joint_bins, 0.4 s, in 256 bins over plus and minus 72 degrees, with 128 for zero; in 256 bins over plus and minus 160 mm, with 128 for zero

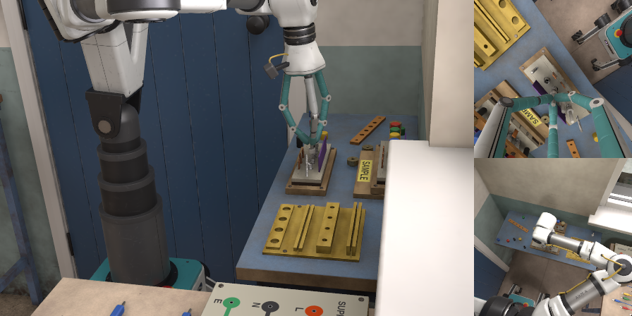R joints 116 49 -112 132 91 -73 -31, 493 -135 85, 8 5 -100, -38 92 1, 3, tips 0 -6 199, 7 4 201, -8 5 201. Torso joints 280. Base. Camera 668 -1287 569, -25 88 -41, 97 25 -7

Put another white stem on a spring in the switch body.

128 128 128 129 128 128 128 0 128 128 128 128 128 128 128 128 128 128 128 128 128
